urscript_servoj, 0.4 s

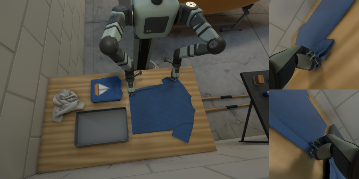R joints 110 16 20 123 22 48 -4, 433 -175 12, 1 0 -100, 100 -1 1, 0, tips 15 38 101, 19 48 104, 4 48 104, -10 46 102. L joints 100 17 33 137 54 64 21, 345 163 13, 0 -1 -100, -100 1 0, 0, tips 15 -39 100, 18 -50 105, 3 -47 103, -10 -48 102. Torso joints 755. Base. Camera 777 -226 982, -35 7 -94, 11 99 3
servoj([1.9245, 0.2844, 0.3548, 2.1434, 0.3897, 0.8360, -0.0729]) # right
rq_move(255) # right
set_thumb([0.015, 0.038, 0.101]) # right
set_index([0.019, 0.048, 0.104]) # right
set_middle([0.004, 0.048, 0.104]) # right
set_ring([-0.010, 0.046, 0.102]) # right
servoj([1.7464, 0.3011, 0.5685, 2.3837, 0.9440, 1.1123, 0.3689]) # left
rq_move(255) # left
set_thumb([0.015, -0.039, 0.100]) # left
set_index([0.018, -0.050, 0.105]) # left
set_middle([0.003, -0.047, 0.103]) # left
set_ring([-0.010, -0.048, 0.102]) # left
set_torso([0.755])
set_base([0.000, 0.000, 0.0000])

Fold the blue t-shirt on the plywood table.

servoj([1.9211, 0.2834, 0.3543, 2.1270, 0.3836, 0.8190, -0.0799]) # right
set_thumb([0.016, 0.058, 0.091]) # right
set_index([0.017, 0.034, 0.098]) # right
set_middle([0.004, 0.040, 0.101]) # right
set_ring([-0.010, 0.045, 0.102]) # right
servoj([1.7532, 0.3197, 0.5617, 2.3696, 0.8904, 1.0984, 0.3030]) # left
set_thumb([0.016, -0.057, 0.091]) # left
set_index([0.016, -0.034, 0.098]) # left
set_middle([0.003, -0.042, 0.101]) # left
set_ring([-0.010, -0.046, 0.102]) # left
